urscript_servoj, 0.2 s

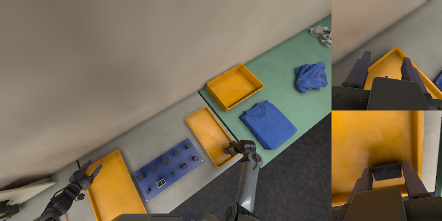R joints -11 3 34 81 -29 -72 -35, 288 -444 29, 0 0 -100, 51 -86 0, 57. L joints -67 64 -14 108 30 9 44, 194 405 170, 75 -25 -62, -31 -95 0, 59. Torso joints 663. Base. Head 0 69. Camera 216 0 970, 36 0 -93, 0 -100 0
servoj([-0.1909, 0.0553, 0.5875, 1.4182, -0.5074, -1.2501, -0.6183]) # right
rq_move(101) # right
servoj([-1.1631, 1.1197, -0.2492, 1.8844, 0.5227, 0.1584, 0.7607]) # left
rq_move(96) # left
set_torso([0.663])
set_base([0.000, 0.000, 0.0000])
set_head([-0.0007, 1.2012])

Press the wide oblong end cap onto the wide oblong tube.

rq_move(150) # right
